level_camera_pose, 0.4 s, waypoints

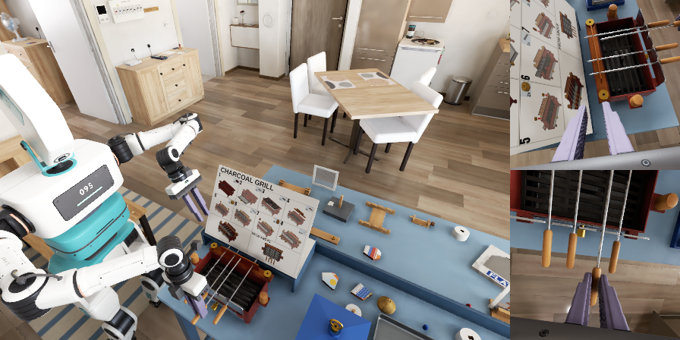R -189 817 372, 17 98 -13, 84 -21 -50, 13. L -221 744 693, 38 89 -25, -54 0 -84, 26. Base. Camera 984, -2 61 79, 100 3 0
R453704343517598487584479450013 L445686423538589475446500416026 B500500500

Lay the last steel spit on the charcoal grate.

R454707345513597481585479451000
